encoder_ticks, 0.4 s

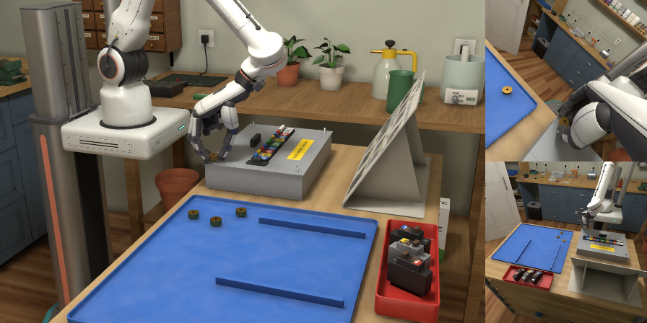R joints 12 20 113 -47 98 131, 411 -156 97, -1 -1 -100, -96 -27 1, 17, tips 22 50 175, 34 87 177, 9 88 176, -15 61 80, -31 59 73. Torso joints 578. Base. Camera 950 -1406 599, -32 87 -36, 94 34 -2
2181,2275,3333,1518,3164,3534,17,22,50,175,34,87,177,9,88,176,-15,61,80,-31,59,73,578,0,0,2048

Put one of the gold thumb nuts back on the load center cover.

2326,2329,3252,1739,3239,3804,1,23,59,172,33,86,177,8,82,175,-14,61,80,-30,59,73,578,0,0,2048
